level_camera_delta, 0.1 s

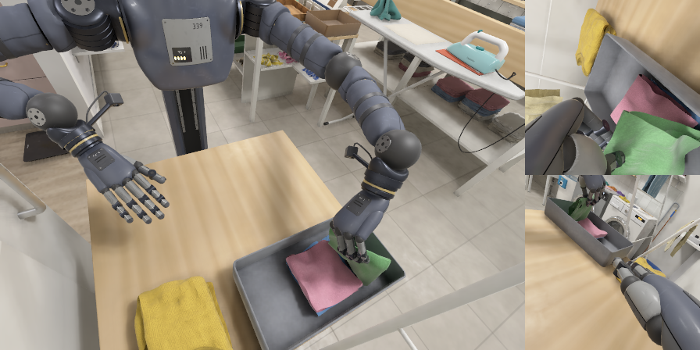R -219 485 315, 27 96 0, 73 -21 -65, 30, tips 55 104 74, 27 144 97, 5 153 102, -18 145 97, -40 123 85. L 246 466 194, 34 85 -39, 88 -15 44, 0, tips 16 -37 123, 21 -51 126, 4 -49 127, -13 -48 122, -28 -49 109. Base. Camera 1389, 9 77 63, 99 -12 0

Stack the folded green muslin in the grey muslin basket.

R500500500500500500499t500500500i500499500m500500500r500500500 L498501498501500499500t505463480i497525486m501514492r500501500l500499500 B500500500
